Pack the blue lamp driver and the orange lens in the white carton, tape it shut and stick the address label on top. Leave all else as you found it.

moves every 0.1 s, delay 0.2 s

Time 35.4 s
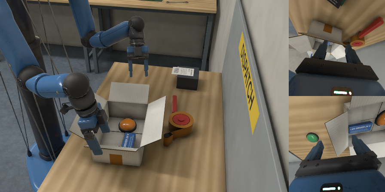C536 R466667412524597497513500599092e397636465 L495665512504582442600500507051e431651583

R500518504 L500524495500500500471
R501512509 L499514489
R501504514 L497502483
R502493517 L497490480
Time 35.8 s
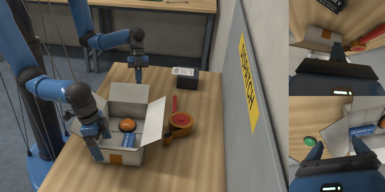C536 R467676414524597497514500599092e395638467 L495677510504582442600500507000e428651584

R502486520 L497482478
R503483523 L497480477
R504483526 L496482475
R504486528 L496487473
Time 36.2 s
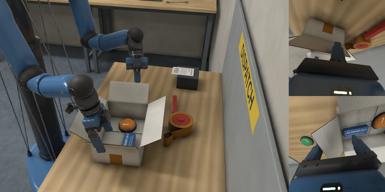C536 R468672421524597496514500599092e395640471 L494672501504582442600500507000e431651581

R504489529 L496492472
R504494528 L496497471
R503497526 L496501472
R503500525 L496508473
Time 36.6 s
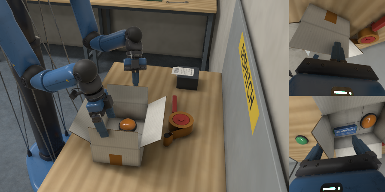C536 R470666434524597496514500599092e395642476 L492667489504582443600500507000e435649574

R503503524 L496512475
R503506523 L496516479
R503510522 L497518483
R503512520 L497520487
